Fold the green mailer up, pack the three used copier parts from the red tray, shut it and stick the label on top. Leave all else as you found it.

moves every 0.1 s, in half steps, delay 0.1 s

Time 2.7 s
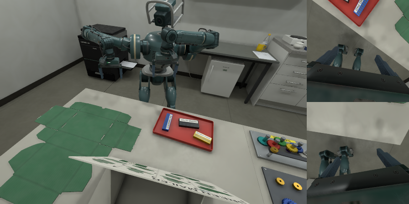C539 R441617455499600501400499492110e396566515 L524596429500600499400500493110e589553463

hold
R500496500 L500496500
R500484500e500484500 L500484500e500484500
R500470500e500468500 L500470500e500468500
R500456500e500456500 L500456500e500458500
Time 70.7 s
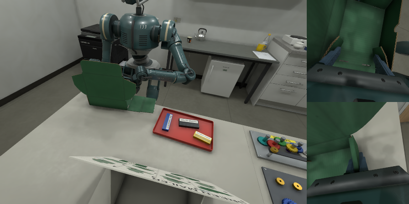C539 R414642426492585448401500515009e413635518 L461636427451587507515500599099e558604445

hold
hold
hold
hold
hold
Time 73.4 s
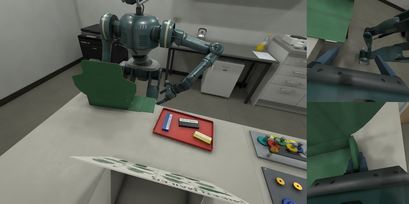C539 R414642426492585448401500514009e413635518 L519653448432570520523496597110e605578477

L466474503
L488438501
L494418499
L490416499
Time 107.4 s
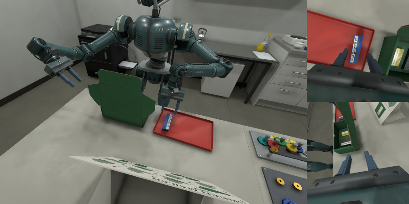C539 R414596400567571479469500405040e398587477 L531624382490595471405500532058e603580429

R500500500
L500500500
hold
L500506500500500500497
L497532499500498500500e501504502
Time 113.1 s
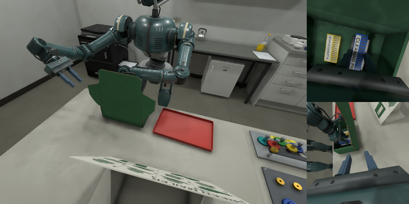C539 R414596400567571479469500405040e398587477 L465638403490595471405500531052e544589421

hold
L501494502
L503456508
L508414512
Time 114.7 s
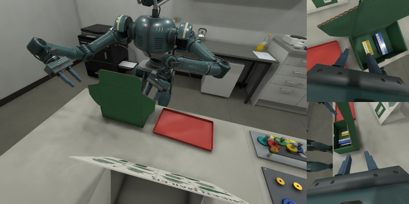C539 R414596400567571479469500405040e398587477 L507610390454584471442497581053e602578428

L568482469491536511500
L554482469491536511500
L535480467495538511500
L523478465497538509500
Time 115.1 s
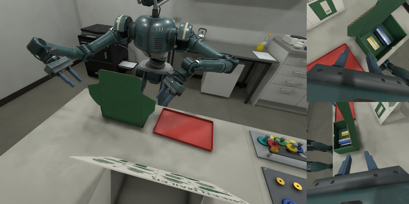C539 R414595400567571479469500405040e398587477 L519606383442579480465499594053e612575435

L508476466497540509500e486496486
L501476466498540508500
L495474465498538508500
L493474464497538507500
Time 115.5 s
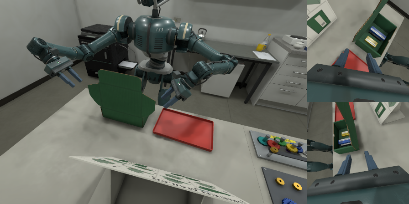C539 R414596400567571479469500405040e398587477 L520601376434575496493498600053e607575430

L493476464499538506500
L493474464500538507500
L494476466498538508500
L495476467497536507500
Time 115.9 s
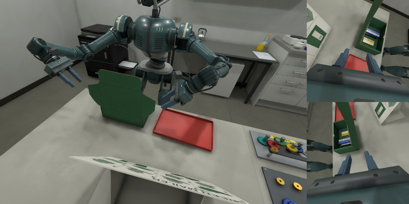C539 R414596400567571479469500405040e398587477 L519596368432572515521499598053e593574422

L498484479498522504500
L499494491
L502500499500500500500
hold
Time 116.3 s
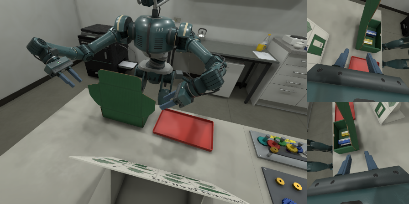C539 R414595400567571479469500405040e398587477 L518594366432571521531500595053e587572419

R503502498 L496502501500500500487
R523506494497500495500 L480508506
R542510491496500491500 L460514512
R553514489497500488500 L449516517
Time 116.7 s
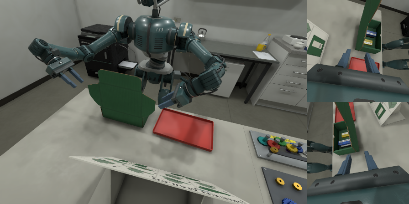C539 R418597399570568478470500405040e399589477 L514595367432570522531500595040e586574419

R553514486497500488500 L447514519e487502495
R554514488497500488500 L447516519e485504496
R554514488497500488500 L446514517
R553514486498502489500 L447516519
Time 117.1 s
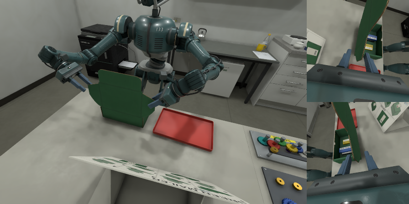C539 R431600395576561476469500405040e404595476 L501598371432570522531500595040e582575418

R552512487496502491500 L452514515
R533508492 L471508510
hold
L500502500
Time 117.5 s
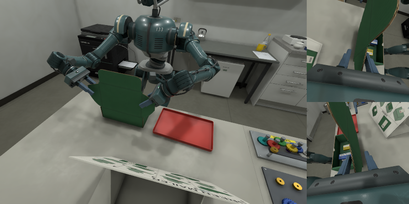C539 R437602394577558474469500405040e407598476 L496600373432570522531500595040e579577418

hold
L500500500
hold
R500500500499500498460 L500500500500502500460
L500500500
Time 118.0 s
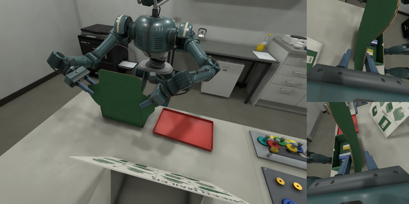C539 R437602394578557474469500405039e407599476 L496600373432570522531500595038e579577418

hold
hold
hold
hold
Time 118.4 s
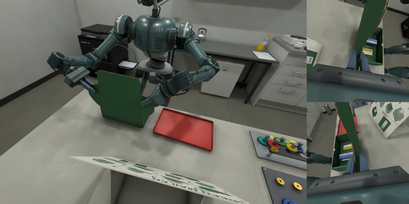C539 R437602394578557474469500405003e407599476 L496600373432570522531501595003e579577418

hold
hold
R501500502500508500500 L500500500502490499500
R501500504500522500500 L501502502501476497500
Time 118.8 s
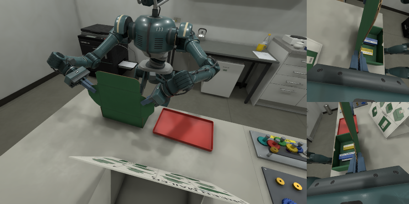C539 R437602394577557473467500406002e407599477 L496600373432570520529501596002e580577418

R502500506500534500500 L502502506501466497500
R502500506500538500500 L503502508502462496500
R501500504500540500500 L502504506502462496500
R502498503500540500500 L501504504502462496500
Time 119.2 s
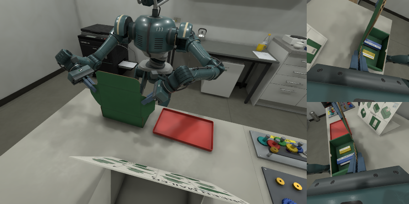C539 R437602395567557454443500418002e405607486 L496600374429570502503501600002e589578421

R502498503500540500500 L501504504502460496500e532492512
R502498503500538500500 L499506506502460496500
R502498503500538500500 L500506507502462496500
R504498502499538498500 L499506506502462496500
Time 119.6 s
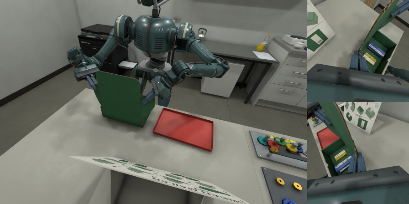C539 R438602396552558437422500437002e405612492 L496599375431570482475501597002e595577424

R504498502499540498500 L501506504502462496500
R504498502499540498500 L501508504502462496500
R506498501499538498500 L499508503502462496500
R506498501499538498500 L498508504502460496500
